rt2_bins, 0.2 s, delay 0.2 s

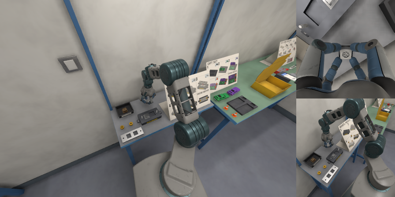R 611 7 67, 0 0 -100, 97 24 1, 37, tips 0 -28 157, 29 0 157, 0 28 157, -28 0 157. Base. Camera 17 145 760, 66 -15 -74, -23 -97 0

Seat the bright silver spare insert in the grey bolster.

0 115 127 131 128 129 60 219 128 128 128 127 128 127 128 127 127 128 128 127 128 128 128
